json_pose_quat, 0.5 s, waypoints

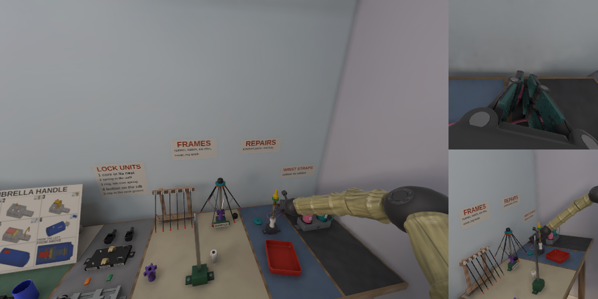R 1074 -1 31, 80 18 -57, 22 -97 0, 11. Base. Camera 136 35 707, 87 36 -33, 38 -92 0
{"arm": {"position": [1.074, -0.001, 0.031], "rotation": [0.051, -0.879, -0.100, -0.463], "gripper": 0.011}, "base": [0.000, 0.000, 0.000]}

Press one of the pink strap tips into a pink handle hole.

{"arm": {"position": [1.074, -0.001, 0.040], "rotation": [0.042, -0.880, -0.115, -0.460], "gripper": 0.000}}
